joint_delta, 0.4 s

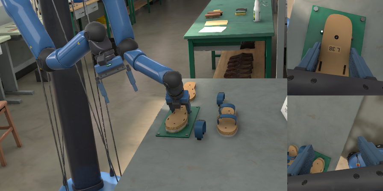R joints -24 27 93 2 -100 -140, 594 21 274, 30 17 -94, -22 -94 -24, 94. L joints 11 9 73 -26 -101 -52, 384 369 37, -40 35 -84, 66 75 0, 61. Torso joints 800. Base. Camera 1748 -392 741, -85 37 -37, 43 90 -10

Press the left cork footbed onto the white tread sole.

R500500500500500500500 L501504488502504501513 B500500500
